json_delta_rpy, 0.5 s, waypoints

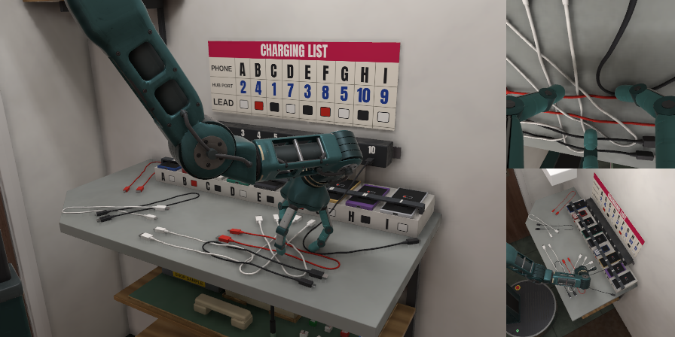R 460 6 24, -16 17 -97, -23 -97 -13, 71, tips 0 -44 152, 37 21 152, -38 22 153. Base. Camera -127 -645 491, 57 76 -33, 79 -61 -3

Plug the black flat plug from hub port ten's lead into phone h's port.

{"arm": {"position": {"x": -29.2, "y": -16.1, "z": -1.7}, "rotation": {"roll": 0.2, "pitch": 0.9, "yaw": -0.2}, "grip": 0.50, "thumb": {"thumb_x": 0.0, "thumb_y": -0.1, "thumb_z": 0.0}, "index": {"index_x": 5.3, "index_y": 3.2, "index_z": 1.0}, "middle": {"middle_x": -0.4, "middle_y": -0.2, "middle_z": 0.3}}, "base": {"forward": 0.2, "left": 0.0, "turn_left": 0.0}}
